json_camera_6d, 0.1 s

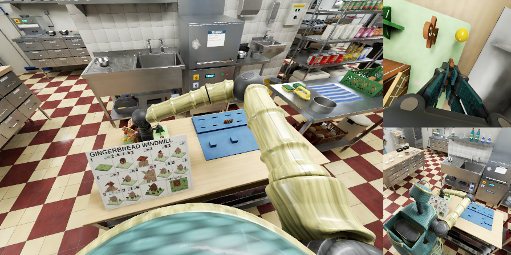R -235 117 807, 0 70 71, 31 68 -67, 7. Base. Head -8 45. Camera 1568, 0 -70 -71
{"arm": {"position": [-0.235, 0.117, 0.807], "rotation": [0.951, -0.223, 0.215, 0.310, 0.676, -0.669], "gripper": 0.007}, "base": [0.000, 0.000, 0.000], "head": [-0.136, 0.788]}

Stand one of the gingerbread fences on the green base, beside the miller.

{"arm": {"position": [-0.235, 0.125, 0.815], "rotation": [0.951, -0.223, 0.216, 0.310, 0.676, -0.668], "gripper": 0.000}, "base": [0.000, 0.000, 0.000], "head": [-0.138, 0.788]}
